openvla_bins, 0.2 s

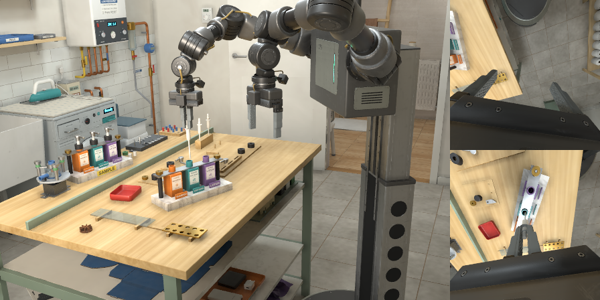R -134 -90 1747, 3 95 30, 92 9 -38, 11. L 113 -61 1412, 3 95 30, 53 24 -82, 110. Base. Camera 709, -3 -95 -30

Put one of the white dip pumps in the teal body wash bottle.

127 131 129 128 128 129 19 128 128 128 128 128 128 255 128 128 128
